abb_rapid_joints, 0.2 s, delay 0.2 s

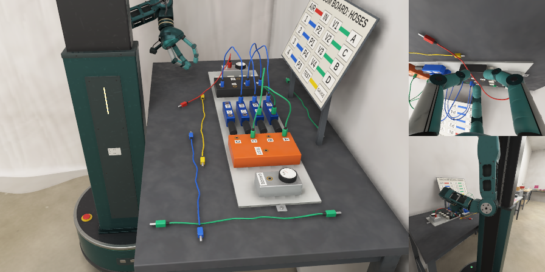R joints 71 -13 118 -47 -111 -33, 34 -294 106, -27 -56 -79, 79 -60 16, 30, tips 0 -23 153, 20 12 152, -20 12 153. Torso joints 791. Base. Camera -1325 -253 647, 84 -6 -54, -7 -100 0
MoveAbsJ [71.1,-13.0,117.9,-47.4,-111.2,-33.0], vmax, fine, tool0;
g_MoveTo 30.5;
Set_thumb [0.0,-23.4,152.6];
Set_index [20.5,11.8,151.9];
Set_middle [-20.5,11.8,152.5];
Set_torso [791.1];
Set_base [0.0,0.0,0.0];

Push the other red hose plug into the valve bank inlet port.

MoveAbsJ [84.8,2.0,90.4,-66.4,-109.7,-61.2], vmax, fine, tool0;
g_MoveTo 30.7;
Set_thumb [0.0,-22.5,151.9];
Set_index [20.6,12.2,152.0];
Set_middle [-20.2,11.8,152.3];
Set_base [0.1,0.0,0.0];
